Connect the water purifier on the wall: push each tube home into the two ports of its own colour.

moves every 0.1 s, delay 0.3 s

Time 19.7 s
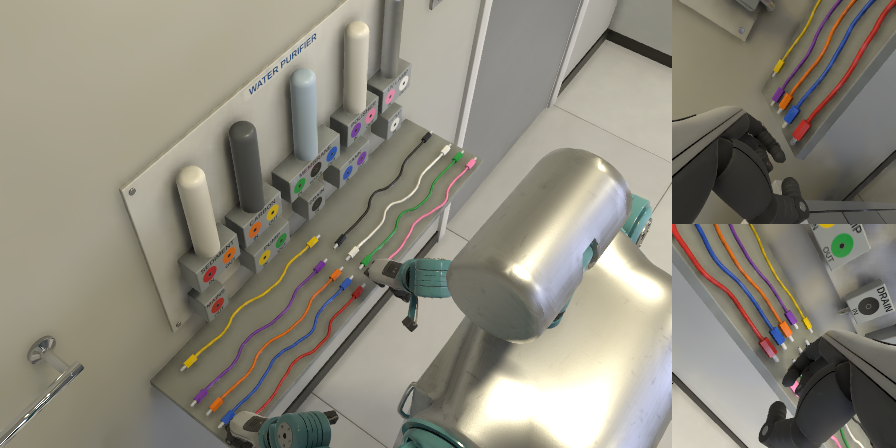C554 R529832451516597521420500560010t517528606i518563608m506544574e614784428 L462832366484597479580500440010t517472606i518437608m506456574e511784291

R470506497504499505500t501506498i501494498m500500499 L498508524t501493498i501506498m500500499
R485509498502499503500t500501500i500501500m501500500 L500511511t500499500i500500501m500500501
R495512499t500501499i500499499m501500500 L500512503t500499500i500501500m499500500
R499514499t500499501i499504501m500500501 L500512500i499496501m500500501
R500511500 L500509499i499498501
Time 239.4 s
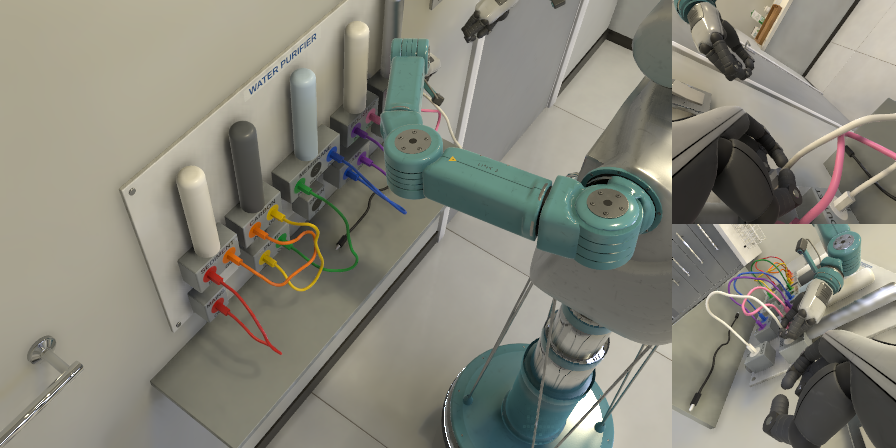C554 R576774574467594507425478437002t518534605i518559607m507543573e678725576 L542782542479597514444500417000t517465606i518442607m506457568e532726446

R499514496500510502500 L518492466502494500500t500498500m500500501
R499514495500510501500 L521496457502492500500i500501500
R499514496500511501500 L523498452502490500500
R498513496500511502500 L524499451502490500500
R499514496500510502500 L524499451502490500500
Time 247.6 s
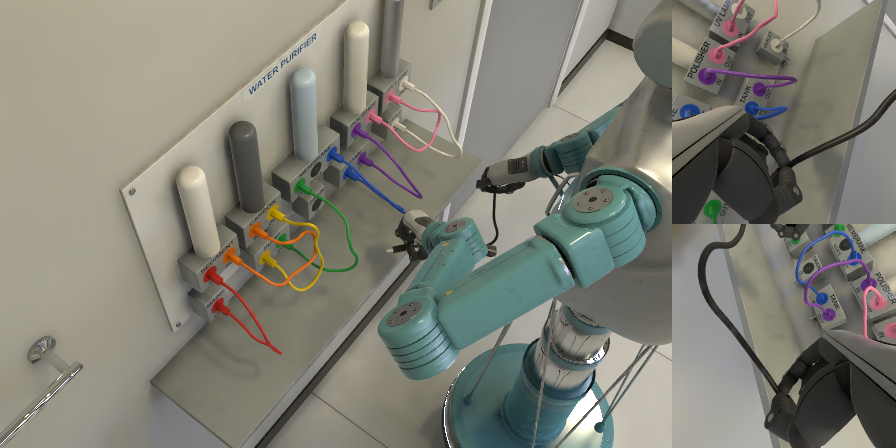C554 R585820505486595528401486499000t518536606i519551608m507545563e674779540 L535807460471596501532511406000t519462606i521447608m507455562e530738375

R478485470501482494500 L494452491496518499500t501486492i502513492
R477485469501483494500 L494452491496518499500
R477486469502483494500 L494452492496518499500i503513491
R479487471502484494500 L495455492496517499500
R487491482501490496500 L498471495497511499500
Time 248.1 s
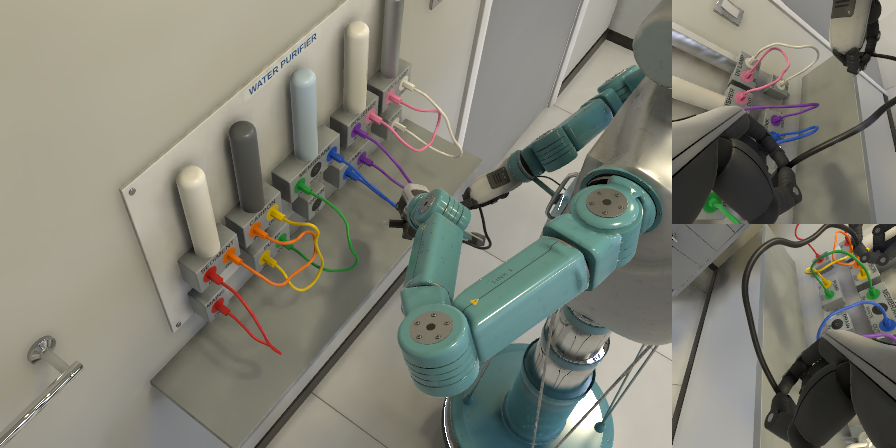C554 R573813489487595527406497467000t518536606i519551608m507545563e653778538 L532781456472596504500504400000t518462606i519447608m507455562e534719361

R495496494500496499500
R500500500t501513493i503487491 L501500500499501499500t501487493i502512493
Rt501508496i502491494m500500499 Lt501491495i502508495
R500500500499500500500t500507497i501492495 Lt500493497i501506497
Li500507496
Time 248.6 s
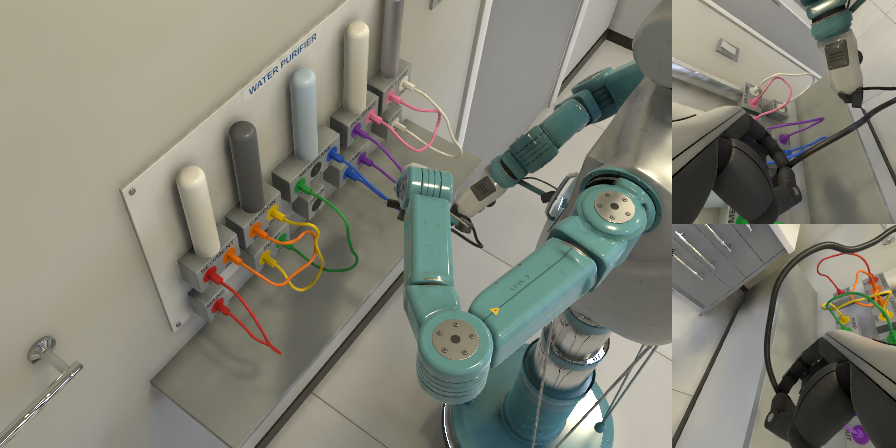C554 R566808479489596527414504449000t518536606i519551608m507545563e638775533 L530766453474596505480500402000t518462606i519447608m507455562e538714356

Rt500507497i501492495 L500500500
Ri497493495 B500501500
B500509500
B500522500
B499536500
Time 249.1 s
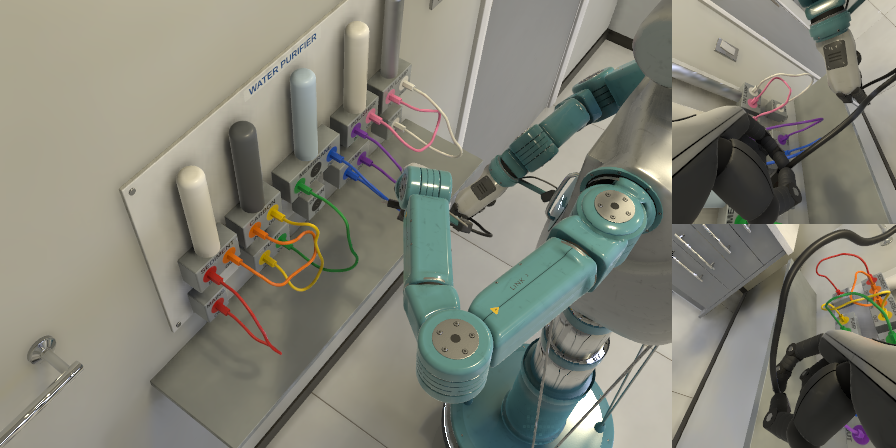C554 R566808479489596526414504449000t519535606i522551609m507545562e638775534 L531766453475597505480500402000t518462607i519447609m507455562e538714356

B499548500
B499555500
Rm500500501 B499557500
B499553500
B499545500
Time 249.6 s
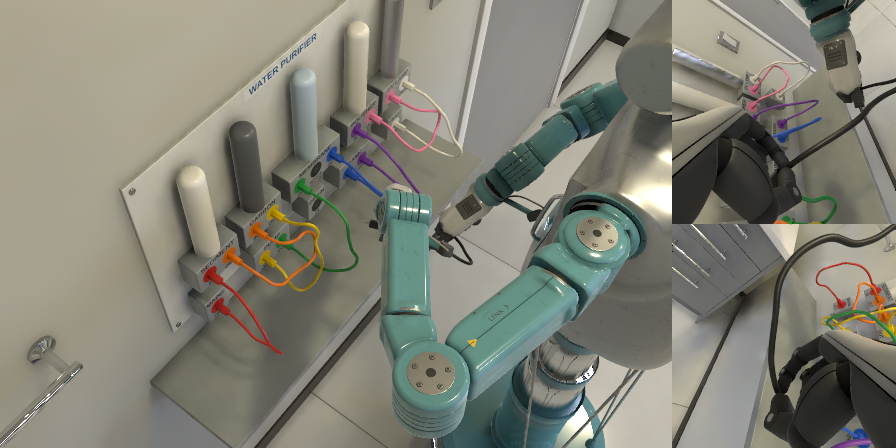C554 R556808465488596526414503449000t519535606i521551609m507545562e630775522 L520766439475597505480500402000t518462607i519447609m507455562e529714345

B500533500
B500518500
hold
R502500503
hold
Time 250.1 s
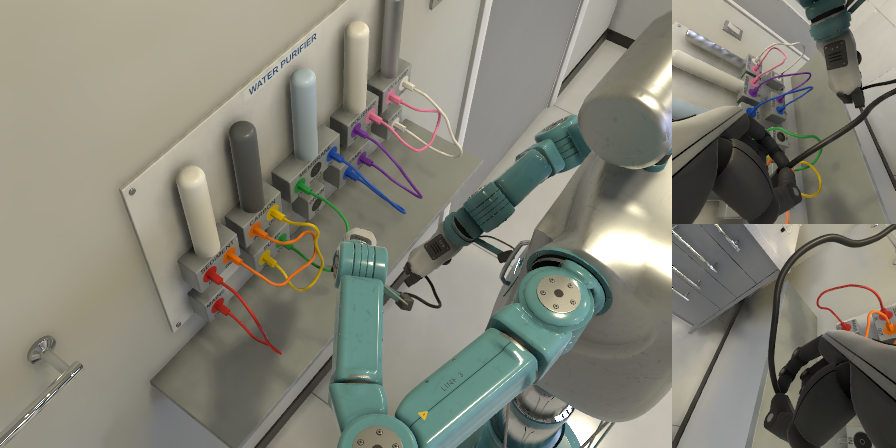C554 R541808445489596527414504449000t519535606i521551609m507545563e614775500 L505766418475597506480500402000t518462607i519447609m507455562e513714323

hold
hold
hold
hold
hold
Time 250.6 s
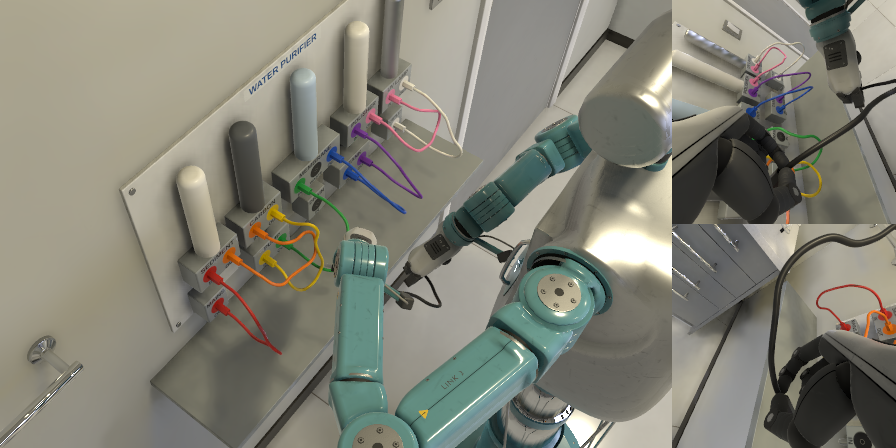C554 R541808446489596526414504449000t519535606i521551609m507545563e613775500 L506766419475597505480500402000t518462607i519447609m507455562e513714322

hold
R484500512499495503500 L488500508500505500500
R469500524497490506500 L478500517500510500500
R461500532496488507500t500508496i500491494 L472500523500512500500
R460500532496488507500t500509495i500490493 L472500523500512500500t501491496i502508495
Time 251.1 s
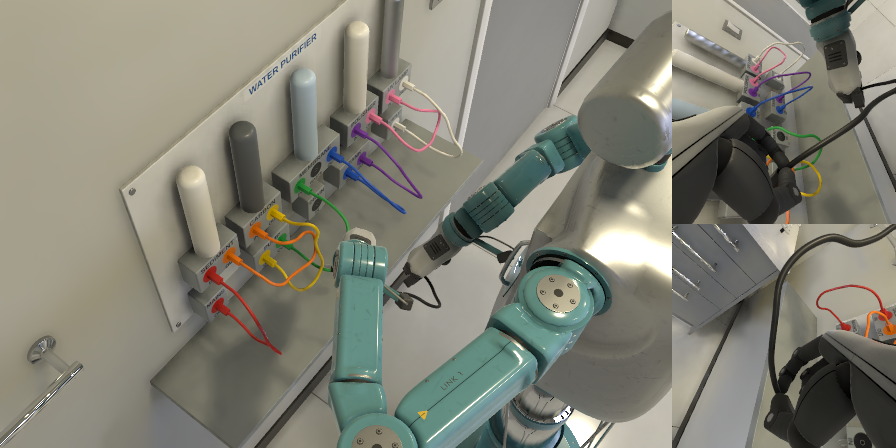C554 R541808445488596526414503449000t519535606i521551609m507545563e613775500 L505766419475597505479500402000t518462607i519447609m507455562e513714322

R461500530496488507500t501511495i501489492 L473499521500511500500t501490495i502510494
R462500529496488507500t501512493i503488491 L473499520500511500500t501488494i502511493
R462500529496489507500t501514493i503487490 L473500521500512501500t501487492i501513491
R462500530496489507500t501515492i503485489 L473500521500511501500t501486491i502514490
R466499527497491506500 L476500519500509500500t502485491e489500527
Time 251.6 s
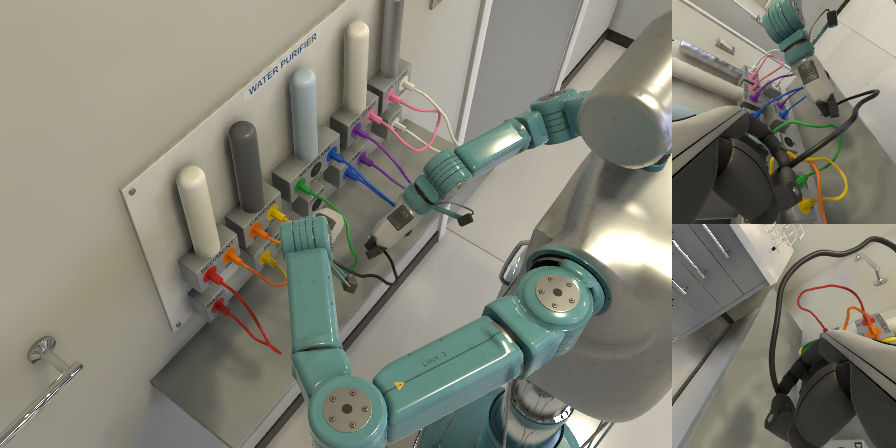C554 R520808461472595515428490432000t518535606i519551609m507545563e610767510 L491766431477597510460500409000t518462607i520447609m507455562e504714334

R471499523498494504500 L479500516500506500500e491499525
R477499518499497502500i503485489 L482499514500503501500t502487492i503513491
R481499514 L485500511t501491495i502509494
R488499509 L491501507t501493496i502507496
R495499504499499499500
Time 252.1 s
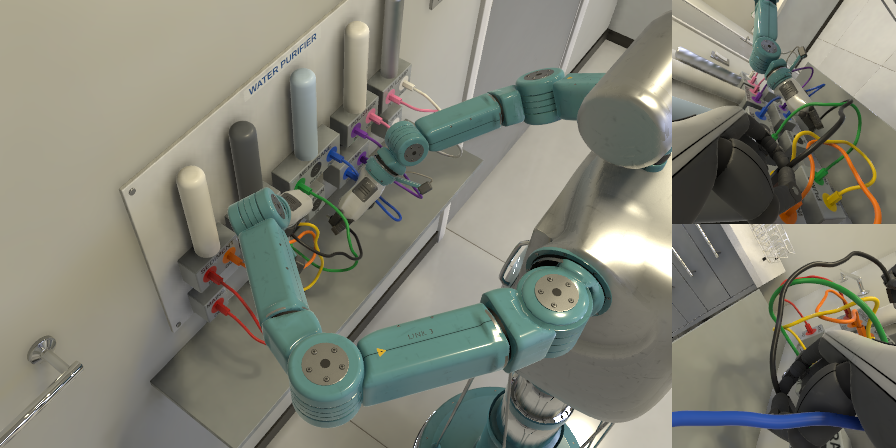C554 R502808474462592506440480423000t518536606i519551609m507545563e601756514 L479766441479597514445500416000t518461606i519447608m507455562e498714348

hold
L500499500
R501498500
hold
L500500500500501500500
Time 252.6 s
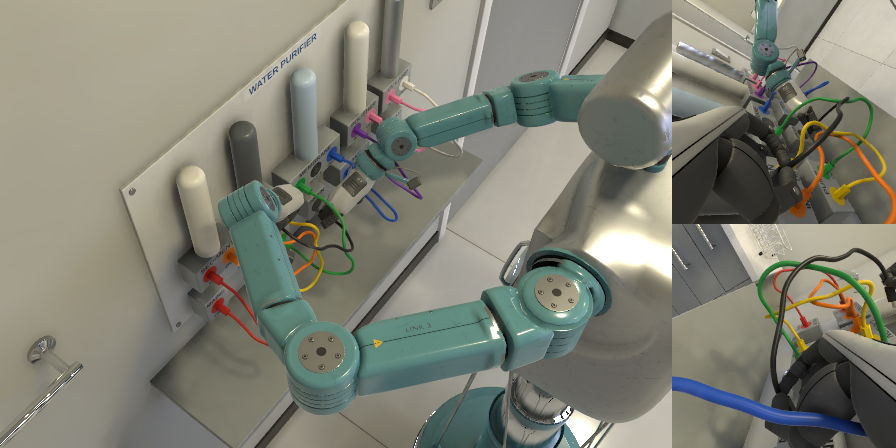C554 R498808477460591506440479423000t518536606i519551609m507545563e597755511 L475766443478597514445500416000t519462607i521447609m507455562e497715353

L500500500
hold
hold
hold
hold
L500500501
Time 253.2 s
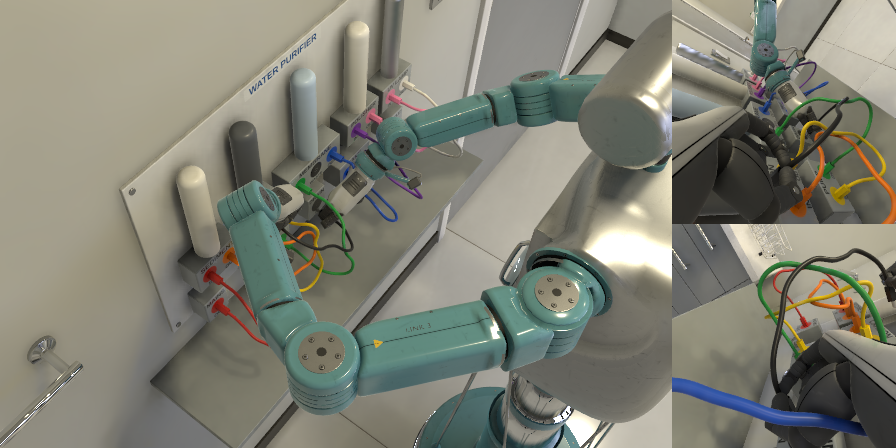C554 R498808477460591506440479423000t518536606i519551609m507545563e597755511 L475766443478597514445500417000t519462607i521447609m507455562e497715352

hold
L500500501
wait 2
R500498499500499500500 L496505496
R499497498501499501500 L493510491
R500498498 L491512489
L492511489
L495507493
L498503498
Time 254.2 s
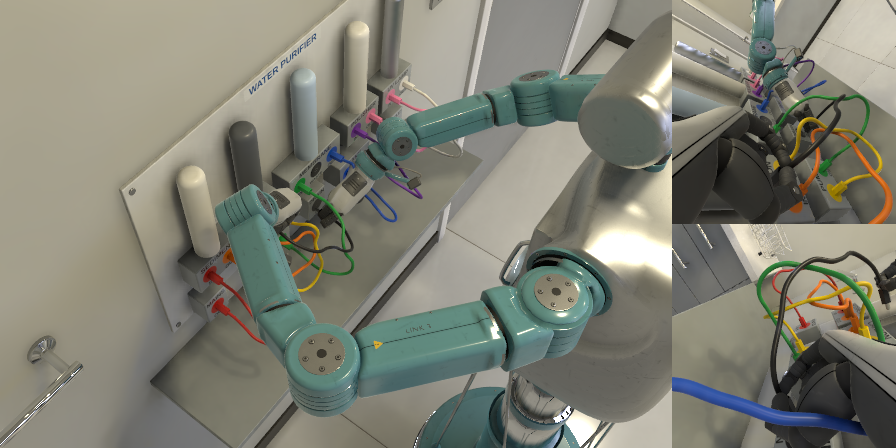C554 R497808477458591507441479422000t518536606i519551609m507545563e597755511 L474768441478597514445500417000t519462607i521447609m507455562e497716352

hold
hold
hold
R504498504
R506497509
R505499510500500499500
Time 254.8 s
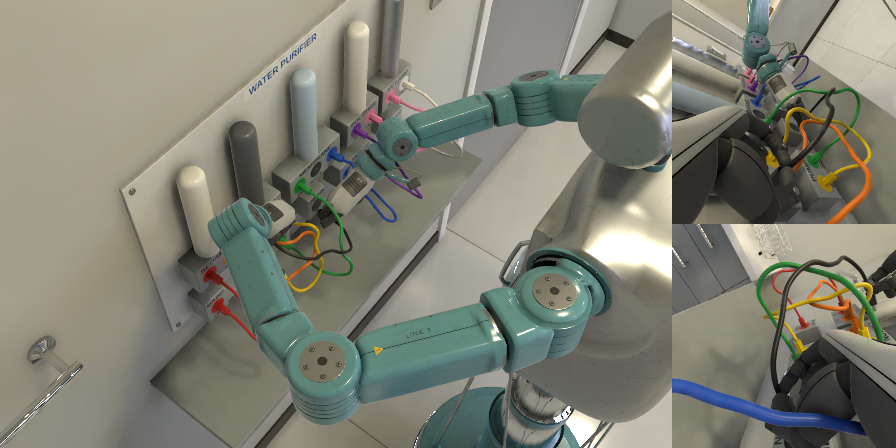C554 R497808477458591507441479422000t518536606i519551609m507545563e597755511 L472771439478597514445500417000t519462607i521447609m507455562e497717350

R501501508
R499501505
R498499503
R495500504
R493500506
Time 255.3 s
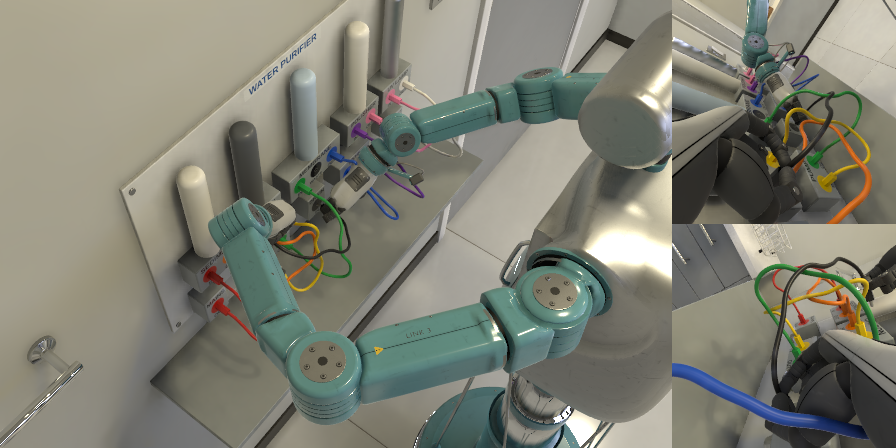C554 R498808480458590508440479423000t518536606i519551609m507545563e599755513 L472771439478597514445500417000t519462607i521446609m507455562e497717350

R494500506
R495499506
L498501501
hold
hold
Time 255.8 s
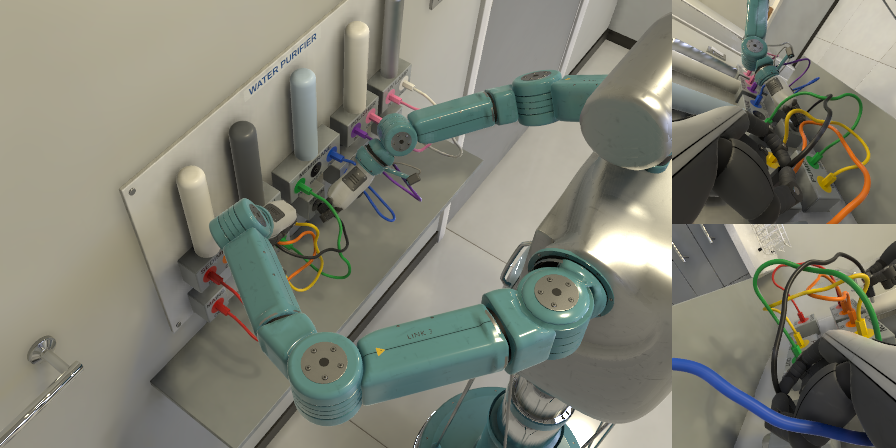C554 R497808481458590508441479423000t518536606i519551609m507545563e598755512 L472771438478596514445500417000t519462607i521446609m507455562e497717350

R495498507500500498500
R493498509500501498500
R492497511500502499500
R490497514500502500500
R489497516501502500500
R488497517501502499500
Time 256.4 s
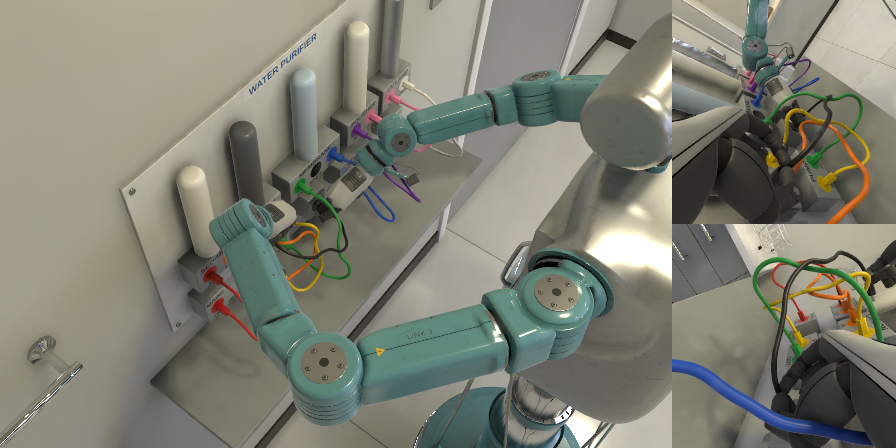C554 R496808481458590508440479423000t518536606i519551608m507545563e597755511 L472771438478596514445500417000t519462607i521446609m507455562e497717350

R498502502500500500500
Rt501515493
hold
hold
hold
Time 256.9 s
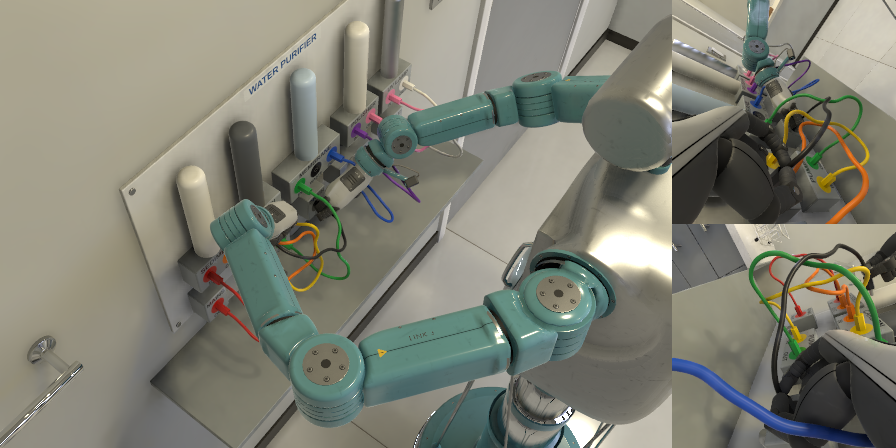C554 R495808482455589511438478425000t518535606i519551608m507545563e598756511 L472770438478596514445500417000t519462607i521446609m507455562e497717350

hold
R500500503
R502500502
R502500502
hold
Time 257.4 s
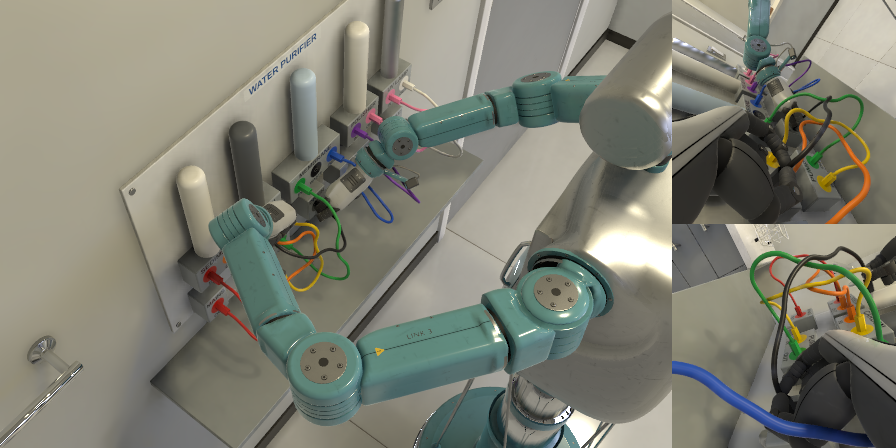C554 R495808482455589511438478425000t518535606i519551608m507545563e598756511 L472771438478596514445500417000t519462607i521446609m507455562e497717350

hold
Rt501513493i503487490
R500500502t501506497i501496495m499499505
R500500503t500498499i499507498m499500507
R500499503t500495501i499511499m500499506
R504493500i499511500
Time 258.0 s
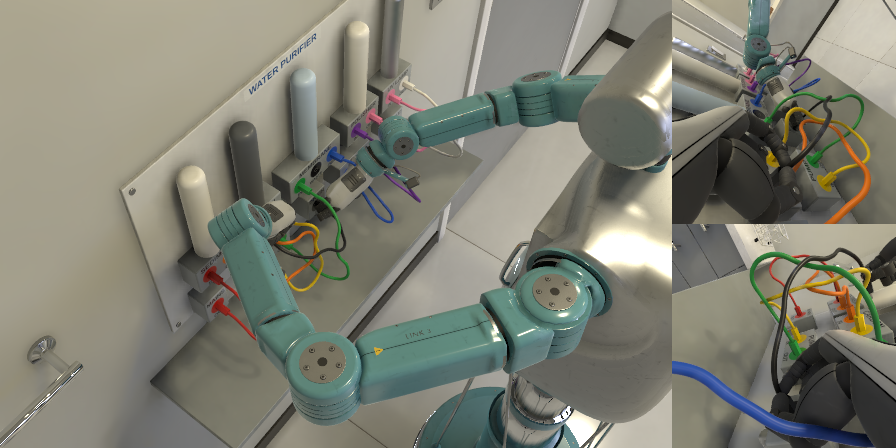C554 R496808482455589511438478425000t518536606i519551609m507545563e598756512 L472771438478596514445500417000t519462607i521446609m507455562e497717350

R509485497t500494502i499509501m500500502
R513476495498499497500t499498501i499504501m500500502
R515467495i500500501m500499504
R514456496498500496500t500501499i500498500m500499504
R514450497497500495500t500501499
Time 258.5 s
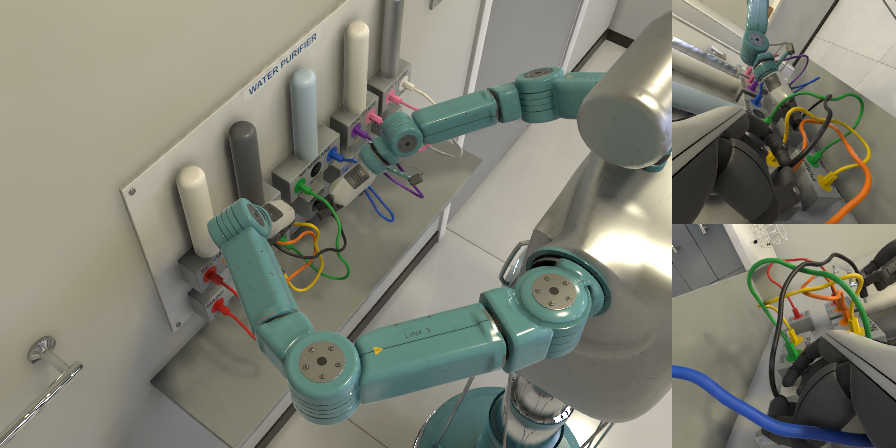C554 R498805482456589511438478425009t518531607i518564608m506544570e600756514 L472771439478597514445500417000t519462607i521446609m507455562e497717350

R513447498497501496500e503476518 L503500504
R515450501497501496500 L508501509
R519460512498500496500 L519501522500501501500
R523473524498500496500 L530502534501502501500
R526486536498500497500 L535502542501503501500
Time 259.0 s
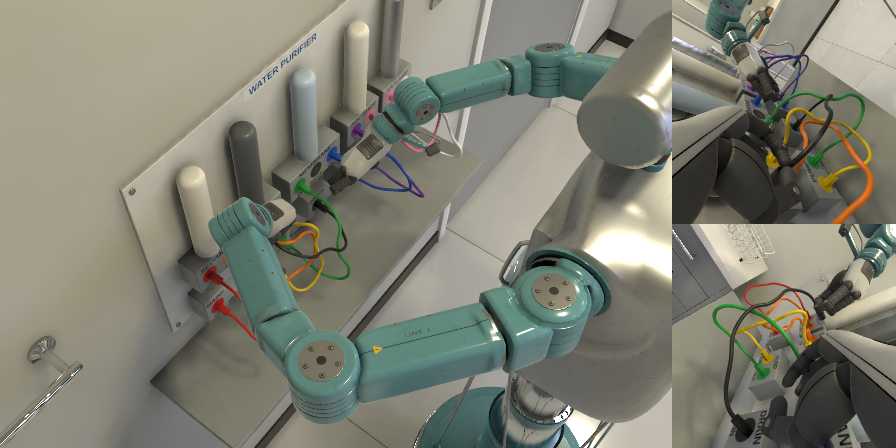C554 R505782480460591507436478426006t518532606i518563608m506543574e603748522 L472771440478597514445500417000t519462607i521446609m507455562e497717351

R527494543498500497500 L535503542501502501500e495498528
R528497546498501497500 L535503541501502501500e496497531
R529497546498501497500 L535503541501502501500e497496535
R529496546498500497500 L535503541502502501500
R527497543498500497500 L531504538502502501500
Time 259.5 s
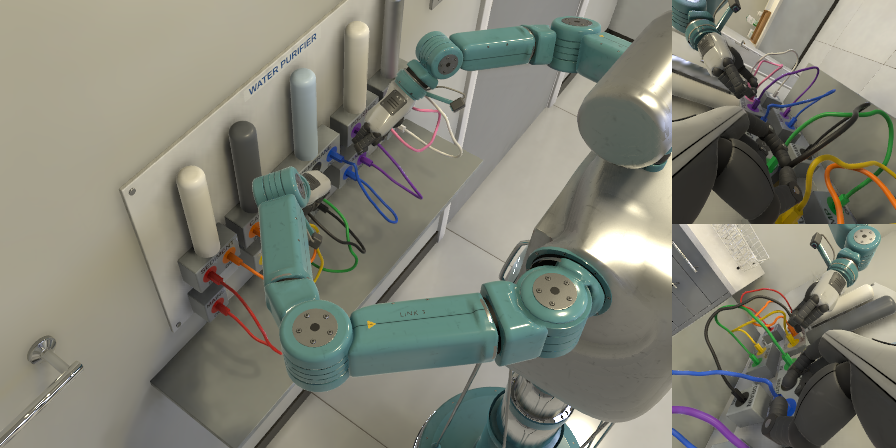C554 R517771496465594504434479428006t518532606i518563608m506543574e614741532 L488772458477596516442499418000t519462607i521447609m507455562e495717361

R518498530 L519509530501502501500
R509499515 L506515521
L496520514
R500500501 L493520511
L496512508
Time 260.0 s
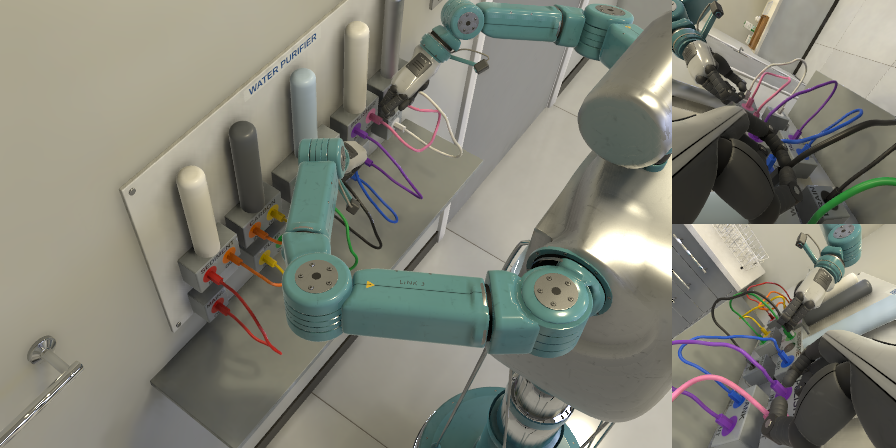C554 R530770517469595502433479429006t518532606i518563608m506543574e630738538 L502777478476595518439500421000t519462607i521447609m507455562e495718381

L499504503
L500500500
hold
hold
hold
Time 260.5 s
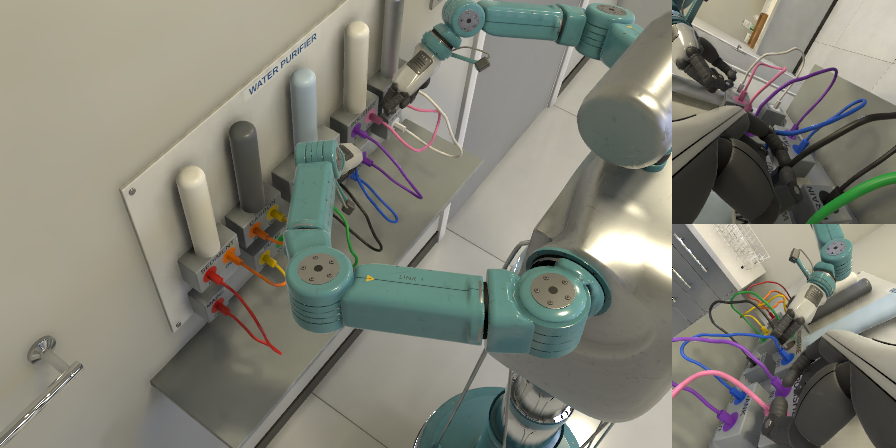C554 R530770517469595502433479429006t518532606i518563608m506543574e630738538 L501782481476595519439500421000t519462607i521447609m507455562e496722385

hold
hold
L500500499
hold
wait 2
L497497498
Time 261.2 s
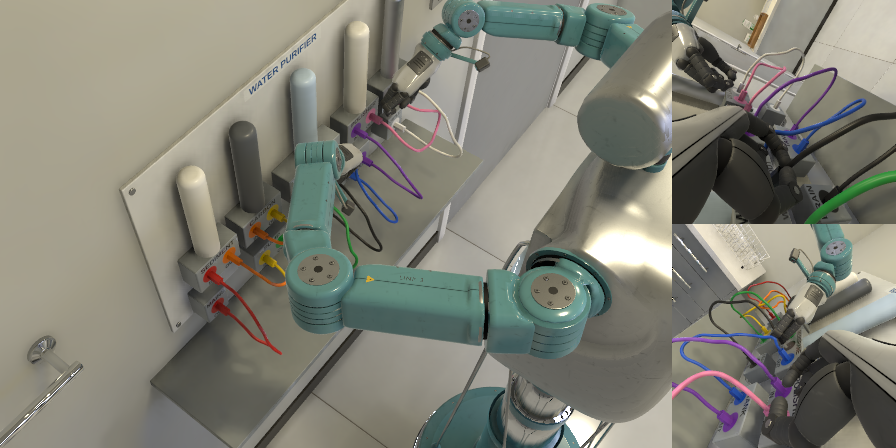C554 R530770517469595502433480429006t518532606i518563608m506543574e630738538 L500782481476595519439500421000t519462607i521447609m507455562e496722385

L493495495
L491497495
L491501497
L494502500
L496501502
L498500504
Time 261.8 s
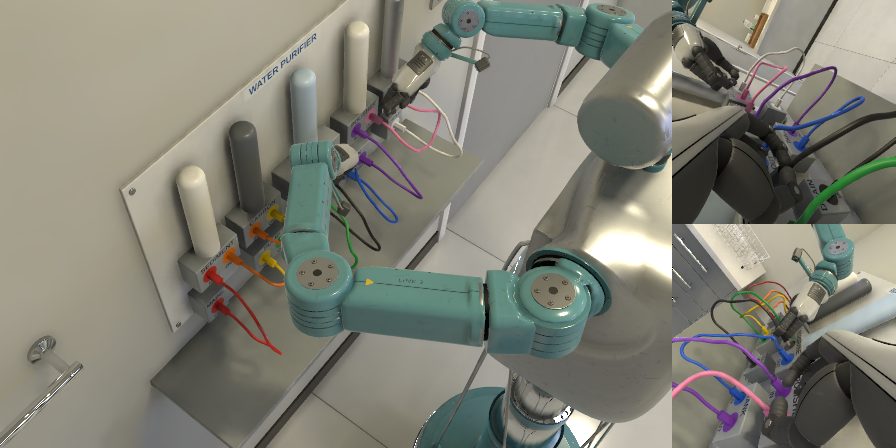C554 R530770517469595502433479429006t518532606i518563608m506543574e630738538 L498781480476595519439500421000t519462607i521447609m507455562e495722383

L498499507t500491495i500509494
L498500509t500490495i500510494
L497500509t500488494i499511493
L497499507t500487493i499512492e501496506
Lt501486492i502514491
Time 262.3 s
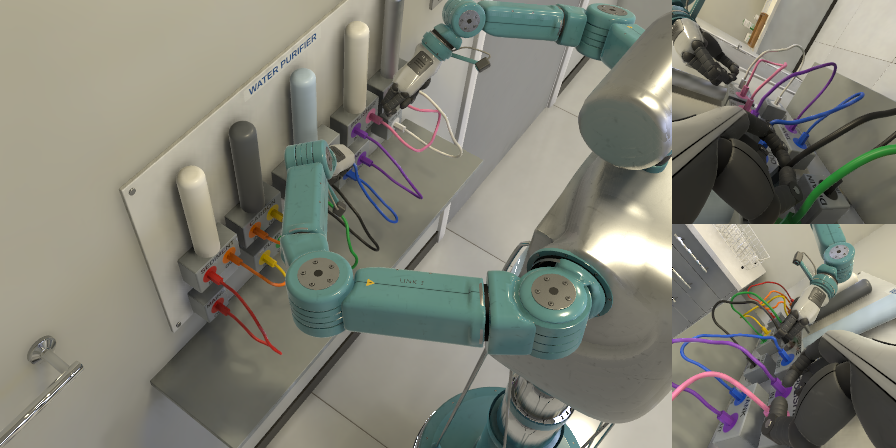C554 R531769517469595502433480429006t518532606i518563608m506543574e630738538 L497781481476595518439500421000t520462606i523447608m507455562e496723385

Lt501485491
hold
hold
L493499505501499501500
L491499506501498501500
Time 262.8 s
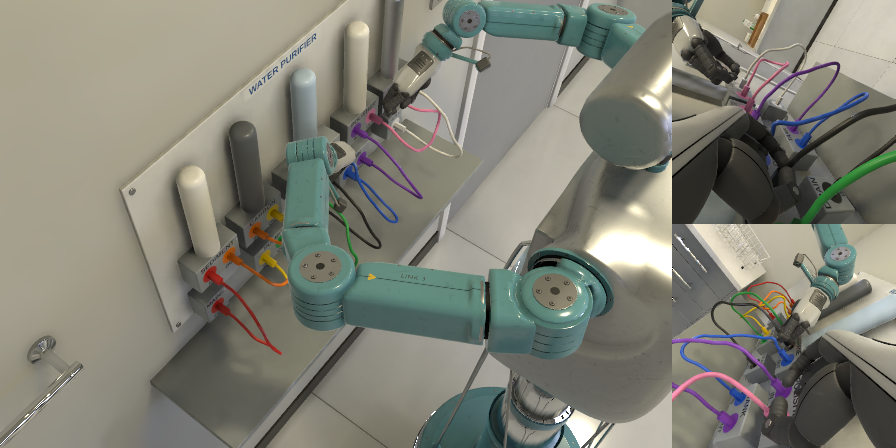C554 R531769516469595502433480429006t518532606i518563608m506543574e630738538 L497781482476595518439500421000t518462606i520447608m507455562e496722386

L489498508502497502500
L487498509502497502500
L486499508501497502500
L484498508502497502500
hold
